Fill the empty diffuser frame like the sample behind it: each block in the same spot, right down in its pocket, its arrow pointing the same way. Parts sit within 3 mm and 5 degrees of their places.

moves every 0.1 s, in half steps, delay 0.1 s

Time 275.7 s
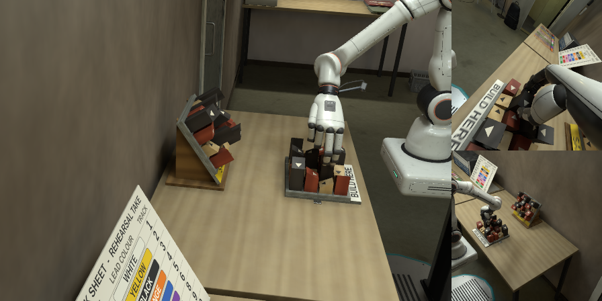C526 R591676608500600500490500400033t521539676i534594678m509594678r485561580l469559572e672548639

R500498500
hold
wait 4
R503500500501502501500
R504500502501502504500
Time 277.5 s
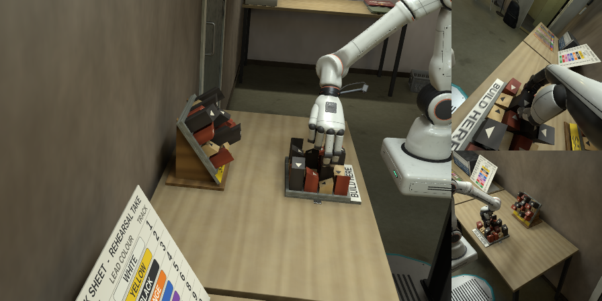C526 R592677607498600500489500401033t521539676i534594678m509594678r485561580l469559572e672548639

hold
hold
R503510503
R503510503499500499500
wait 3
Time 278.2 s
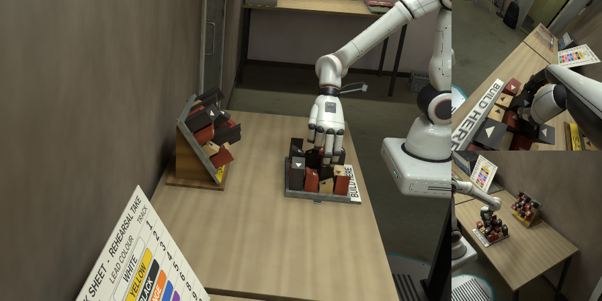C526 R591677607498600499490499401033t521539676i534594678m509594678r485561580l469559572e672548639

R504510502
R504510504
R504510504
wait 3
R504508502
hold
hold
R501498501
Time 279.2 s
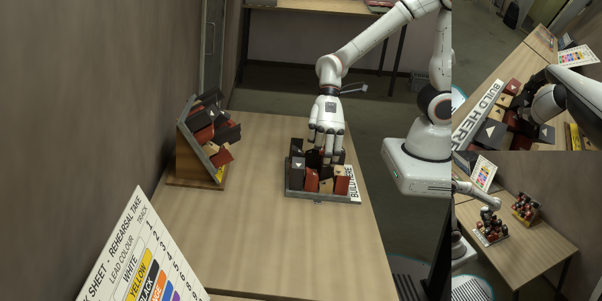C526 R592677608498600499490499401033t521539676i534594678m509594678r485561580l469559572e672548639

R503496503
R503496503
R503494500
R501494499
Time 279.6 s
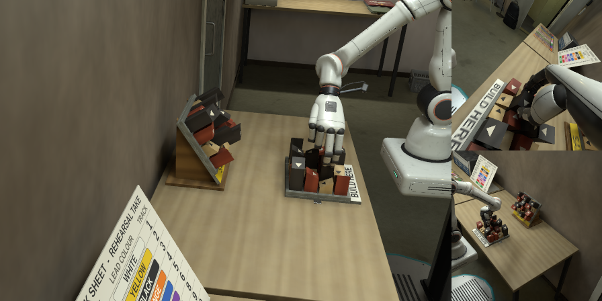C526 R592676608498600500489500401033t521539676i534594678m509594678r485561580l469559572e673548639

R501494501
hold
hold
R500500500
hold
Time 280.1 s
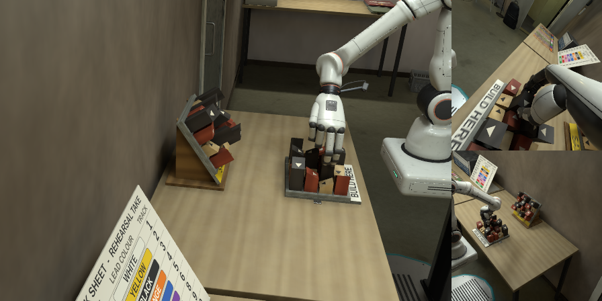C526 R592676608499600500489500401033t521539676i534594678m509594678r485561580l469559572e673548639

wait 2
R501500501
R501502501
R501506501
R501506501
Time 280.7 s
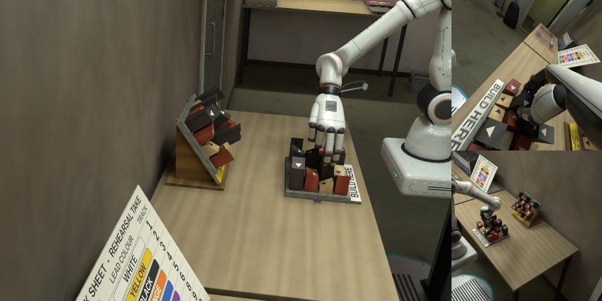C526 R592676608498600500490500401033t521539676i534594678m509594678r485561580l469559572e673548639

R501506501
R501508501
R501506501
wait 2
R501508501
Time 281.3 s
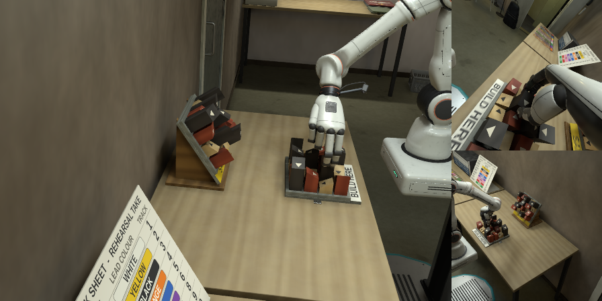C526 R592677608498600500489500401033t522539676i534594678m509594678r485561580l469559572e672548639

hold
hold
R501508501501500499500
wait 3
R501510501
R500510500
R500510500
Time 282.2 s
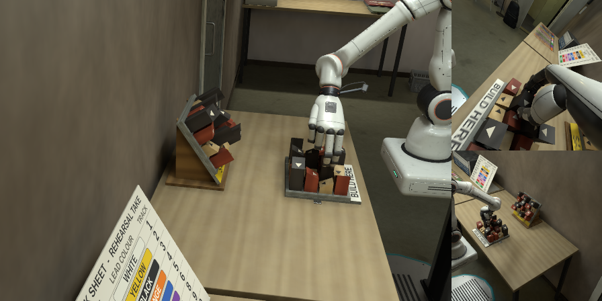C526 R592677607499600500489500401033t521539676i534594678m509594678r485561580l469559572e672548639

hold
hold
hold
R501508501
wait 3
R501498501
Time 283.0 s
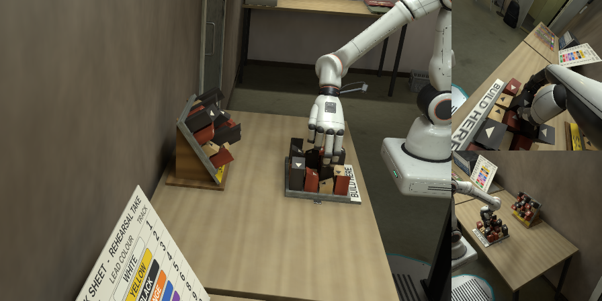C526 R592677607499600501489501401033t521539676i534594678m509594678r485561580l469559572e672548639

R501496501
R500494500
R500492500
hold
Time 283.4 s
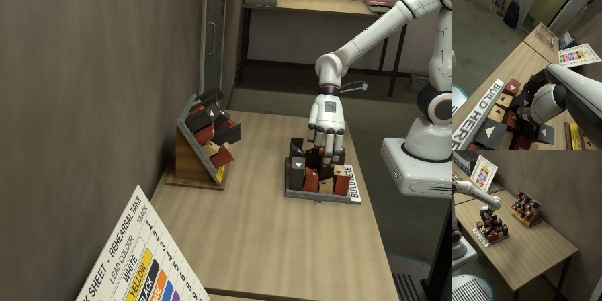C526 R592676607499600501489501401033t522539676i534594678m509594678r485561580l469559572e672548639

R501496501
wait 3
R500498500
R497498500499500501500
R497498500
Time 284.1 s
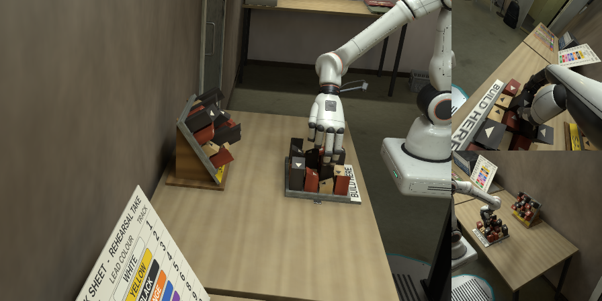C526 R591676607499600501489500401033t521539676i534594678m509594678r485561580l469559572e673548639

hold
hold
R501502501
R501506501
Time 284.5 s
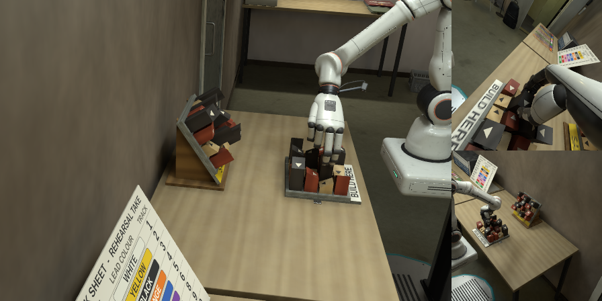C526 R591675607498600500489500401033t521539676i534594678m509594678r485561580l469559572e673548639

R501506501
R501506501
R501506501
R500506500
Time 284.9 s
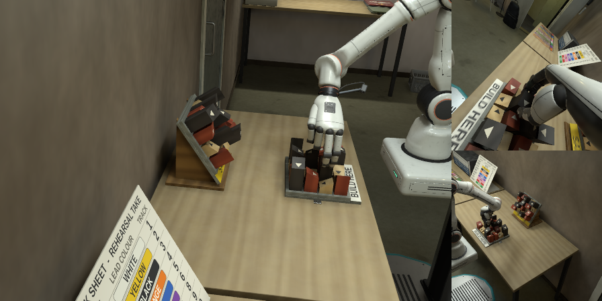C526 R591677607499600500489500401033t521539676i534594678m509594678r485561580l469559572e671548639

R500506500
R501506501
R501506501
R501508501
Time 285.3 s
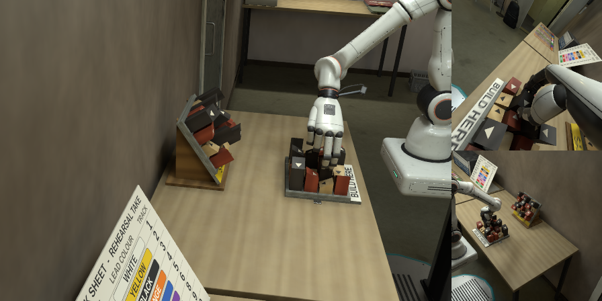C526 R591679607499600500489500401033t521539676i534594678m509594678r485561580l469559572e670548639

R501510501
R501510501
hold
hold
hold
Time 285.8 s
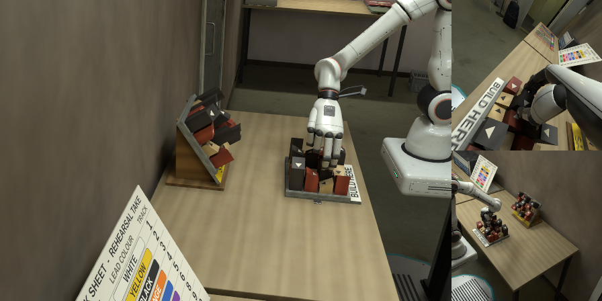C526 R591680607498600500489500401033t522539676i534594678m509594678r485561580l469559572e669548639

R500502500t501519495i499491498m499490497
R500504500t499500500i500499500m500499500
Rt500499500i500501500m500501500
Rt500499500i500502500m500502500
R501500501t500499500i500502500m500502500
R501494501t500498500i500503500m500503500
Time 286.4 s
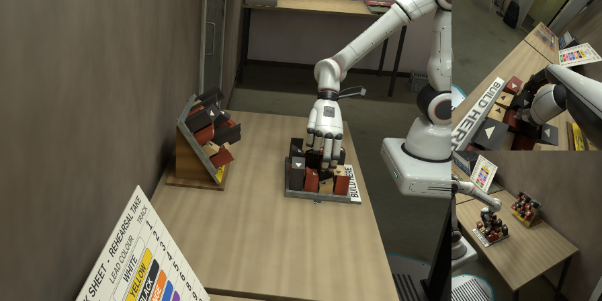C526 R591680607499600500489500401038t522536677i534596678m509596678r485561580l469559572e669549639

R501478501t500496500i500505500m500504500r500497504l501498503
R501458501t500497500i500503500r500496505l501496505
R500438500500498500500t500499500r500497510l501497508
R493424498503496500500l500499505
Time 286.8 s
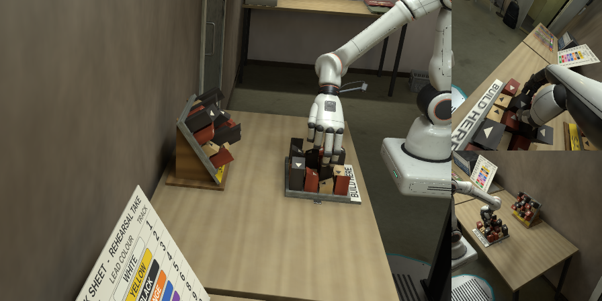C526 R591676607498600500489500401046t521533677i534600678m509600678r486558583l469557575e672548639

R472420493510490502500r500500506l501500503
R449422490518484505500r500500503l501500502
R438426486521480508500r500500503l501500502
R435432486522478509500l500500503
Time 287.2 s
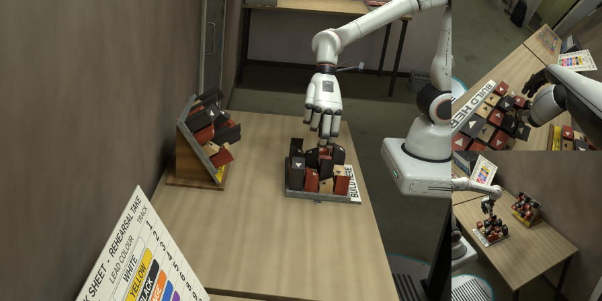C526 R583657606494599509498509400046t521533677i534600678m509600678r486557592l470556581e677547639

R433438486524476511500r500500502
R433448486522476512500l500500502
R438458486519478512500
R445466488517482512500l501500501
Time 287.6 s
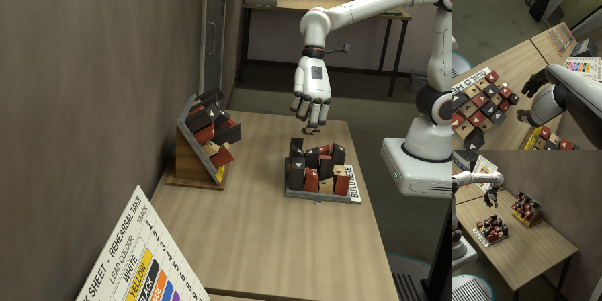C526 R568645603483596523514526404046t521533677i534600678m509600678r486557594l469556584e669548637

R462484494512488510500
R479500498507492507500
R492504500
hold
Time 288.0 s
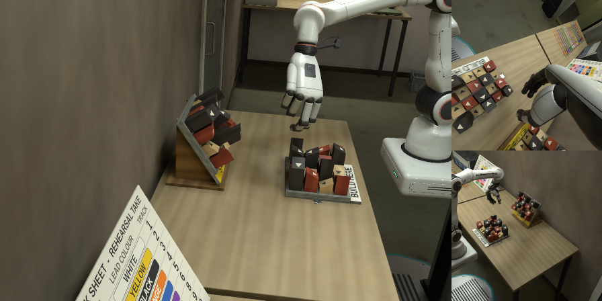C526 R560642602476593529521534408046t521533677i534600678m509600678r486557594l470555585e663550635

hold
hold
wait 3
R504498502
hold
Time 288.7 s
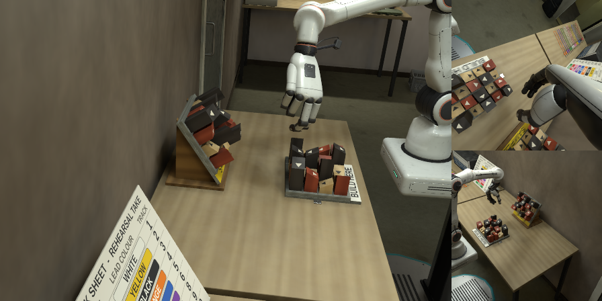C526 R560642602475592529521534408046t521533677i534600678m509600678r486557594l470555585e663550635

R503498503
hold
hold
hold
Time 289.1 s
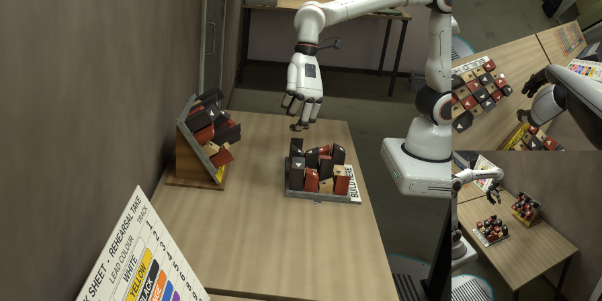C526 R560642602475592529521534408046t521533677i534600678m509600678r486557594l470555585e664550635

hold
hold
hold
hold
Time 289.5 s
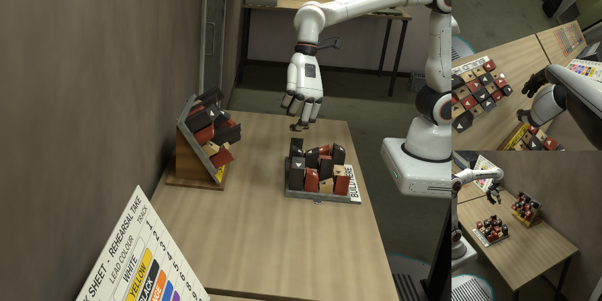C526 R560642602475593529521534408046t521533677i534600678m509600678r486557594l470555585e664550635

hold
hold
hold
hold
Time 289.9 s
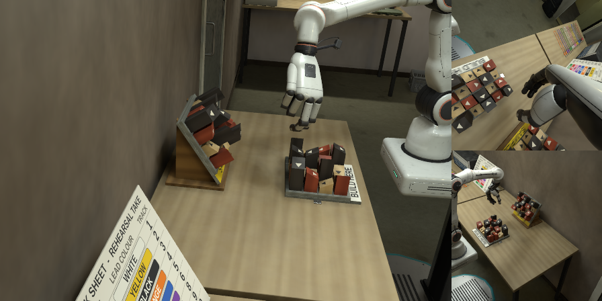C526 R560642602475593529521534408046t521533677i534600678m509600678r486557594l470555585e664550635

done
